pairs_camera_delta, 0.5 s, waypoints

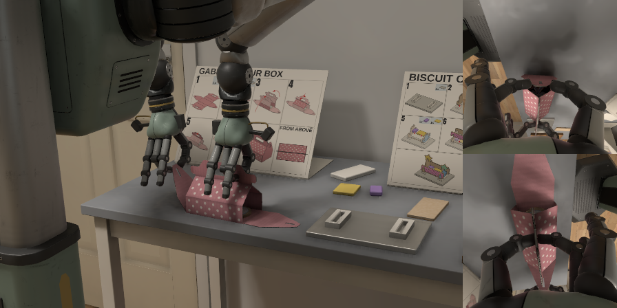R 12 60 1329, 2 97 24, -54 21 -82, 0, tips 0 -13 128, 23 79 145, 0 2 129, -23 78 145. L -132 39 1420, 18 96 20, 53 -26 81, 28, tips 0 25 128, 23 -87 141, 0 -20 129, -23 -86 142. Base. Camera 1261, -4 -96 -27

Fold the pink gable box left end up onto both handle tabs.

R: position x=-1 y=+3 z=+0 rotation rx=-0.2 ry=+0.1 rz=+0.1 thumb thumb_x=+0 thumb_y=+8 thumb_z=-5 index index_x=+0 index_y=-1 index_z=+0 middle middle_x=+0 middle_y=-14 middle_z=-9 ring ring_x=+0 ring_y=+0 ring_z=+0 | L: position x=+18 y=-8 z=-14 rotation rx=-1.3 ry=+0.6 rz=-1.8 grip=-7 thumb thumb_x=+0 thumb_y=-4 thumb_z=+1 index index_x=+0 index_y=-14 index_z=-11 middle middle_x=+0 middle_y=+4 middle_z=+1 ring ring_x=+0 ring_y=-16 ring_z=-12 | base forward=+0 left=+0 turn_left=+0.0
